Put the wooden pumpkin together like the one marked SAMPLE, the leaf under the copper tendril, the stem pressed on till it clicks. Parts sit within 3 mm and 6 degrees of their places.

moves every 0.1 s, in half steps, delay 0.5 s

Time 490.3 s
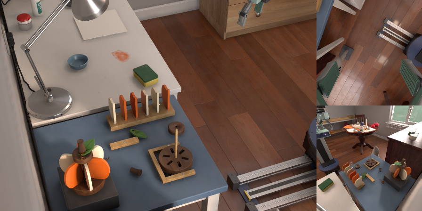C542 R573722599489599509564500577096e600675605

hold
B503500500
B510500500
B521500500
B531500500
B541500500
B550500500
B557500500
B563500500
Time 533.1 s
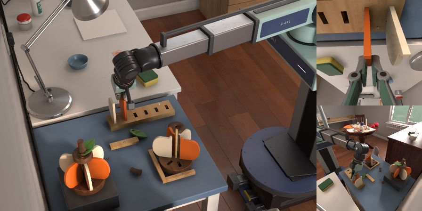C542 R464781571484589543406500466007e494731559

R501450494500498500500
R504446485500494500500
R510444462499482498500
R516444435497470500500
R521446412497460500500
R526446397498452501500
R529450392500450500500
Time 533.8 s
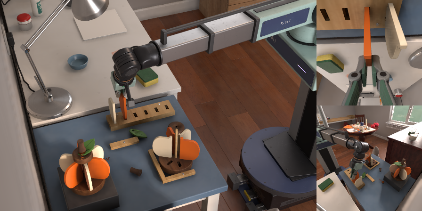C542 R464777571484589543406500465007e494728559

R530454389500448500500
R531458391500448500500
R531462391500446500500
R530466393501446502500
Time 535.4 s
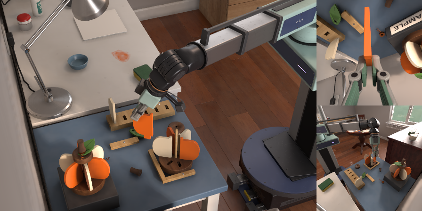C542 R481755517455588511478500402007e524709529

R533534477499446498500
R534536479499446498500
R533538482499448498500
R533540484500448500500
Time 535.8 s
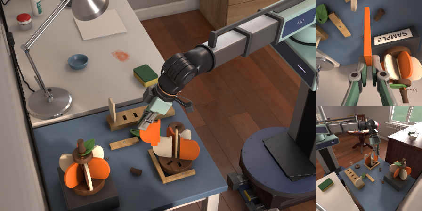C542 R486759511453588497507501400007e530712530

R534542486500448500500
R534542489500448500500
R532542490499450498500
R527536493500458497500
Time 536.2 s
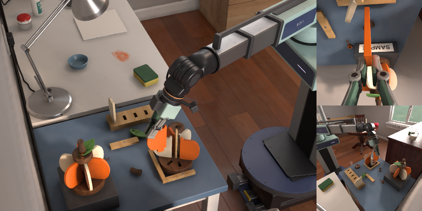C542 R491764507457589484536501407007e533717533

R519526496500468500500
hold
R506508498500490500500
hold
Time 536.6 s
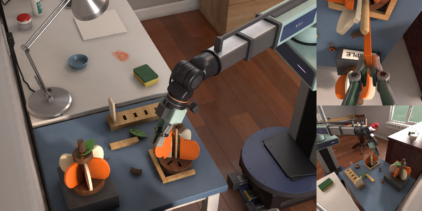C542 R497771504464589471564501423007e535724539

hold
hold
hold
R498504501500502500500
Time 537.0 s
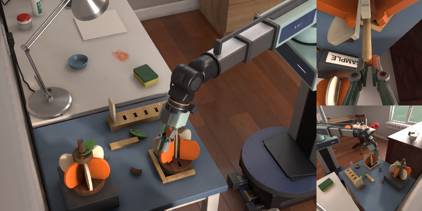C542 R500775503469589466575500434007e535726540

R498506501502504499500
R498510501
R500512500
R500516500
R500518500
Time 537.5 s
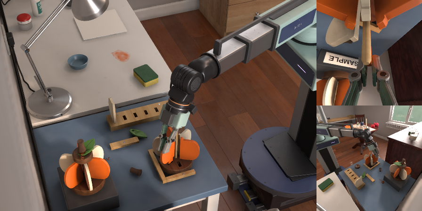C542 R500776503470589465576500435007e535727540

R500520500
R500520500
R500514500
hold
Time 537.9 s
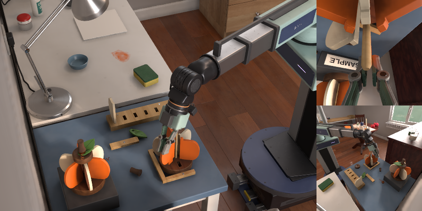C542 R500777503470589466575500434007e535728540

hold
R500502500500500500519
hold
hold
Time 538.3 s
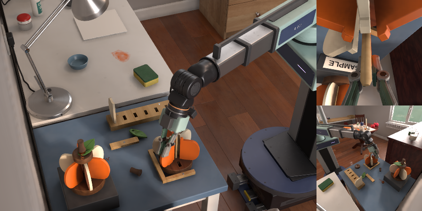C542 R500780503470589466575500434007e535730540

R500502500
hold
hold
hold
hold
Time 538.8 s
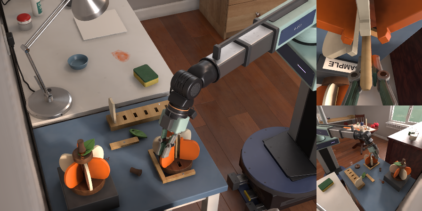C542 R500781503470589466575500434013e535731540

hold
hold
hold
hold
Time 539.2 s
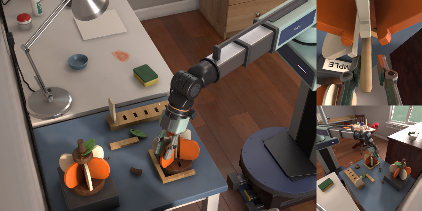C542 R500781503470589466575500434026e535731540

hold
hold
hold
R498490497503496498500
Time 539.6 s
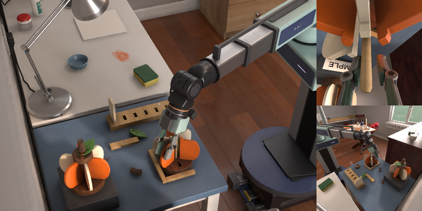C542 R500781503470589466575500434026e535731540

R494476495507490495500
R485458493513482491500
R478444496517476486500
R470438502523470484500
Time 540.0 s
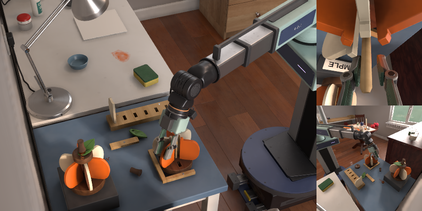C542 R500781503470589466575500434026e535731540

R464440511526466482500
R460448523527464483500
R458460534529464485500
R454470546530464487500
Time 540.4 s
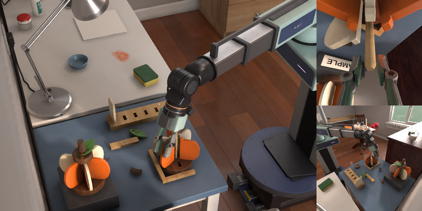C542 R499777502474591468579501439026e533728539

R451480556531464488500
R448492565531464488500
R446500577532464490500
R443508586531464493500
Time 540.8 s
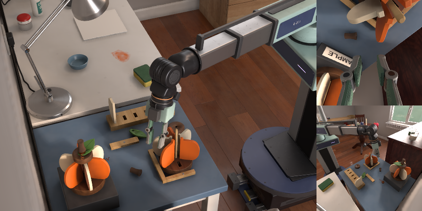C542 R493768504488597478589501454026e520717534

R442512592533462494500
R441516597534462496500
R441516600534464496500
R439516601533464499500
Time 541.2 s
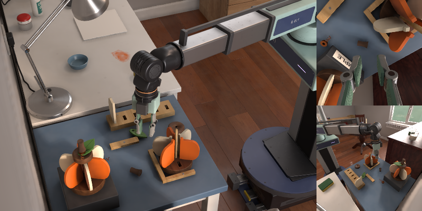C542 R486765513497600493596500473026e508712533

R440516603533464502500
R440514603532464504500
R440512606532464504500
R440508606531464505500
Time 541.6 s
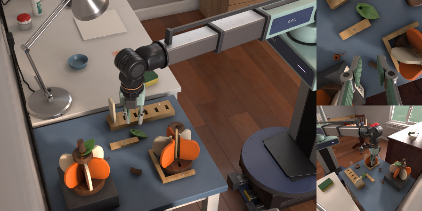C542 R476767528500599510600500493026e497713536

R444506602531466505500
R455504585525472507500
R467502562519480506500
R481500535511488505500
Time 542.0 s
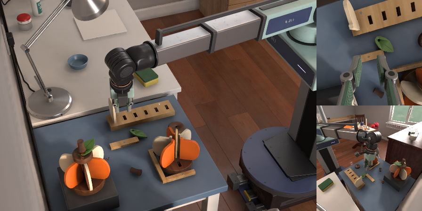C542 R465769546495596529599501516026e489718543

hold
hold
hold
hold
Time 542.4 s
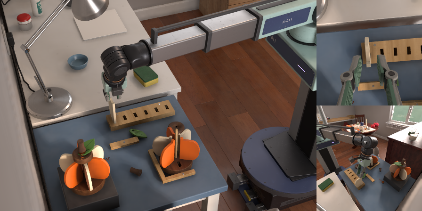C542 R457770560486590541595500532026e487721550

R499510506
R496522512
R492540520
R491552526
R493552525
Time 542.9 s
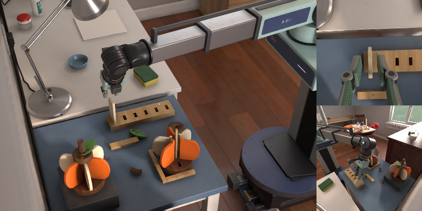C542 R456770562484589542594500534026e487722551

R493544522
R495526513
R497514507
hold
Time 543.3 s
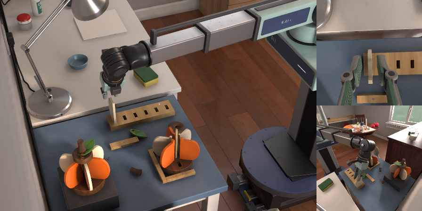C542 R455775565484589542594500534026e486726553

hold
R500500500500500500474
hold
hold
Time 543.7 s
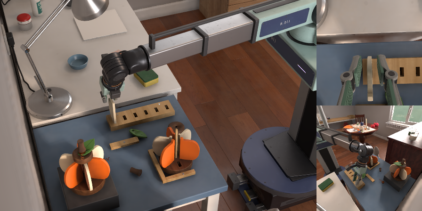C542 R454780567484589542594500534026e485730556

hold
hold
hold
hold
hold
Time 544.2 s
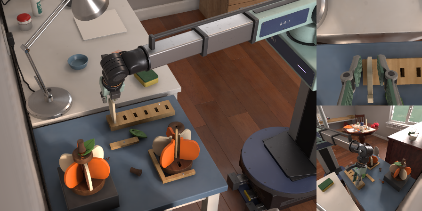C542 R454781568484589542594500534021e485731556

R500484500
R500468500
R503454498500504500500
R507452495499508498500
R517464486493518497500
R526476477491528497500
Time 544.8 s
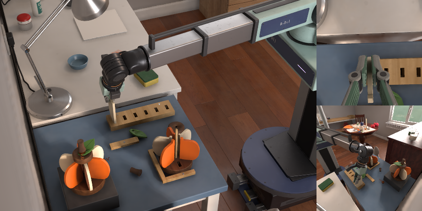C542 R454781568484589542594500534007e485731556

R536486468486538498500
R543488460485544496500
R548488454483548497500
R553486451484550499500
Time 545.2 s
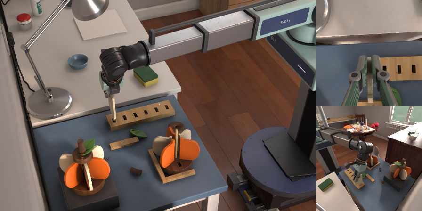C542 R455774567486590542595500531007e485724555

R555484447486550500500
R559482444486550500500
R561480440486550500500
R563478437485550503500
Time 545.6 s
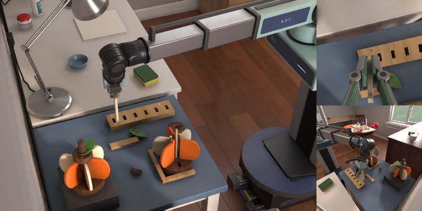C542 R460772562495592538599500512007e485722554

R567474431488552504500
R570472429488552504500
R572470425491552504500
R577468422491552504500
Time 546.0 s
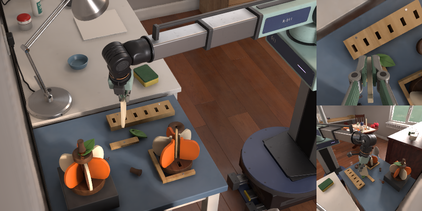C542 R469769554504595530599501485007e488718550

R581466417491552504500
R585462412492552506500
R587460408493552505500
R588460407495552503500
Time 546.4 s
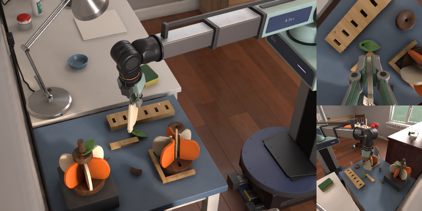C542 R480765543509597521591501458007e494714545

R585462409497552502500
R580466415498552501500
R571474424498552501500
R561482433500552500500
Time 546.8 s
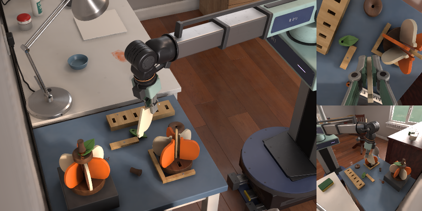C542 R495759528511598513573501432007e507707536

R552488442499552498500
R545492449499552496500
R540498455499552496500
R532502463501552494500
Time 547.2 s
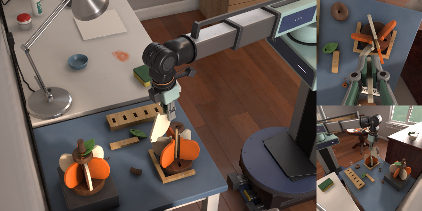C542 R508753514513599509551501414007e518702526

R529508468501552494500
R524512471500552493500
R520516476499552491500
R515518480499552491500
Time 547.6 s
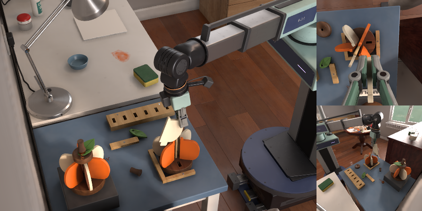C542 R515752506516599505528500404007e522701522

R510522483499552491500
R507524485499552491500
R505526489496552491500
R503526493496550491500
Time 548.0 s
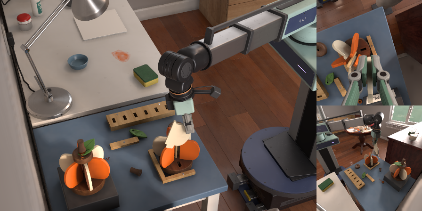C542 R520753501520598499496500400007e525702519

R499528496494550492500
R496532498493550490500
R493534500493552490500
R491536501493552490500
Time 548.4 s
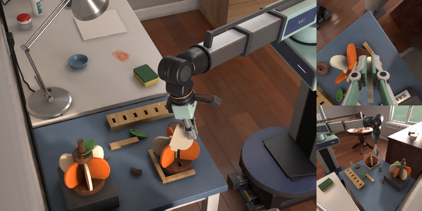C542 R521756499524597493471500404007e525705520

R491536504491552491500
R489538505491550491500
R486540508490550492500
R484540509490550492500
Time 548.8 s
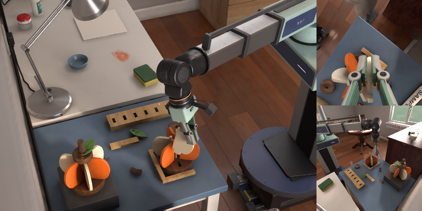C542 R521761498525595484446500416007e524710524

R482538510488550494500
R485538510489548495500
R487532509492540496500
R490524507493528497500
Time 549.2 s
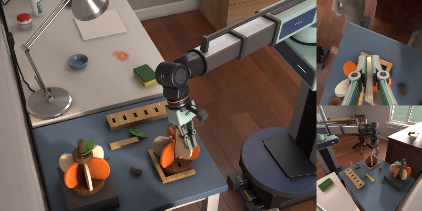C542 R520767498524593473425500434007e524716530

R493514505496516498500
R497508502497508500500
hold
R500500500
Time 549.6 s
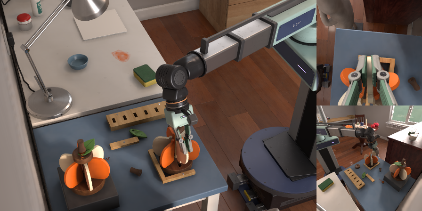C542 R517773500518590461410500457007e525723538

hold
hold
R499502498
R499506498503502500500
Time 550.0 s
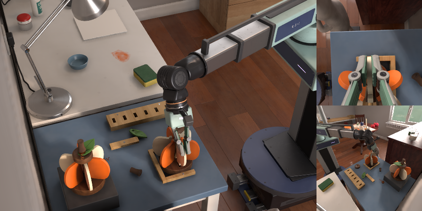C542 R516776500516589458406500466007e526726541

R499510498
R499512498
R500516500
R500518500
R500520500
R500518500
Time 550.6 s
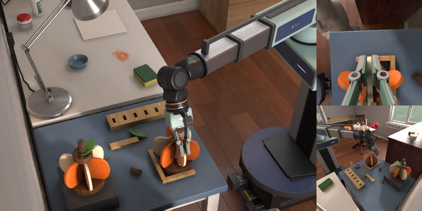C542 R516776500515589458406500466007e526727541

R500514500
hold
hold
R500504500500500500519
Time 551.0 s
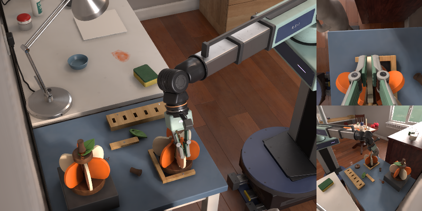C542 R516779500515590458406500467007e526728540

hold
hold
hold
hold
hold
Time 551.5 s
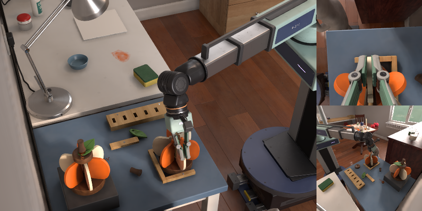C542 R516780500515590458406500467007e526730540

R500482503497500500500
R497464509496502498500
R490440534491508497500
R483432563485514496540
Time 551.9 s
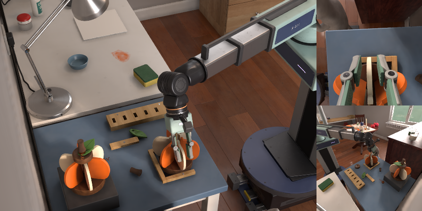C542 R516781500515590458406500467026e526731541

R473444597479520495540
R467468623477526494540
R466498636474532494539
R472520639475538496500
R484540631476544497500
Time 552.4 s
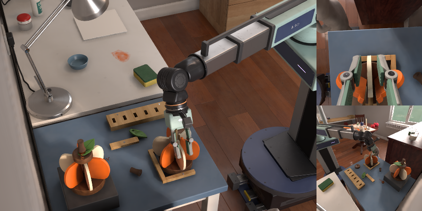C542 R515777501515589456405500468026e526727543

R496554620478548500500
R508562609481550501500
R514568600482550503500
R520572591485550503500
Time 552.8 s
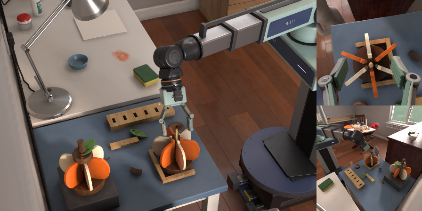C542 R510770521510581443401500483074e525727571

R523572582485548503500
R522560563490540502500
R518546546492530503500
R511528526
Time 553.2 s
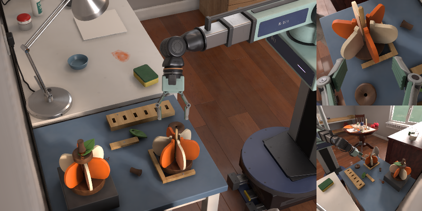C542 R509778540494573432400500509074e536738592

hold
hold
hold
hold
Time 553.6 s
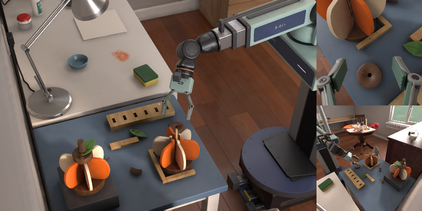C542 R512788552478568430405501531074e547747601

R498510497
R498522494
R496536491
R496546488
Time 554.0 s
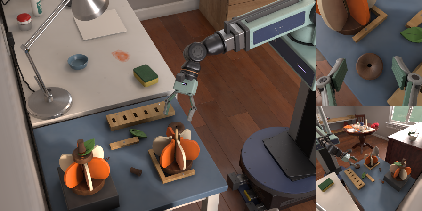C542 R513792555472567431407500538074e552750604

R495546489
R496540491
R498526494
hold
hold
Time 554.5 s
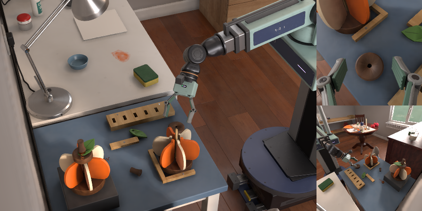C542 R513795554472567431407500538074e551752604

R500502500
R500502500500500500460
R500502500500500500460
R500500500500500500460
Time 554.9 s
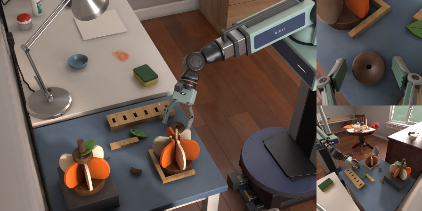C542 R512801553472567431407500538074e550758602

hold
R500500500500500500460
R500500500500500500490
R500500500500500500490
R500500500500500500490
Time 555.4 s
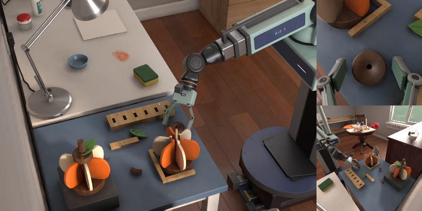C542 R512802552472567431407500538074e550758602

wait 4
R500484500
R500466497
R500434486500502500500
R500406468500504500500
R499388450500506500500
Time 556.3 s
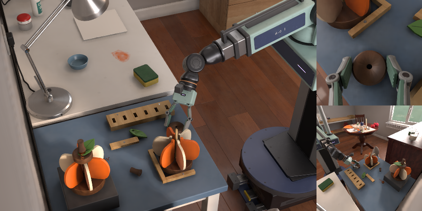C542 R512802552472567431407500538057e550758602

R500380437500506500500
R498380428498506501500
R498382421498506501500
R499388411
